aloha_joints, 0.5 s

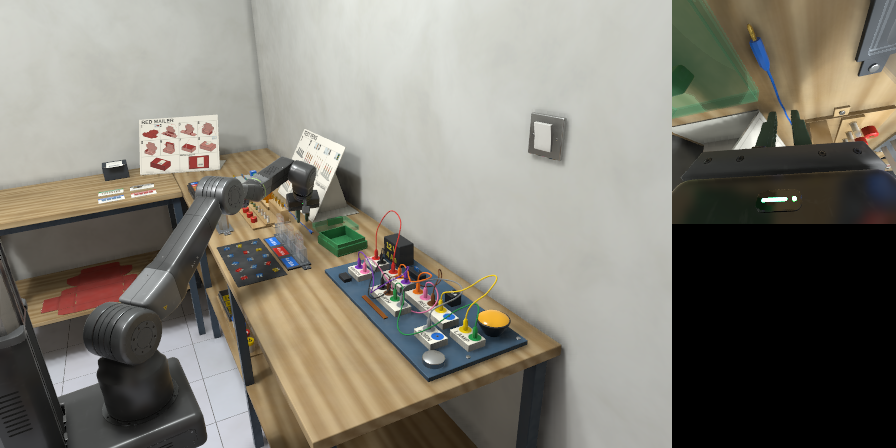R joints -37 72 14 18 71 140, 734 511 830, 13 46 -88, -96 27 0, 20. Torso joints 314. Base. Camera 52 -1012 1483, 44 81 -38, 87 -49 -6
[-0.645, 1.260, 0.243, 0.316, 1.241, 2.445, 0.18, 0.314, 0.000, 0.000, 0.000]

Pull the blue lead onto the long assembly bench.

[-0.646, 1.279, 0.251, 0.335, 1.201, 2.428, 0.00, 0.314, 0.000, 0.000, 0.000]
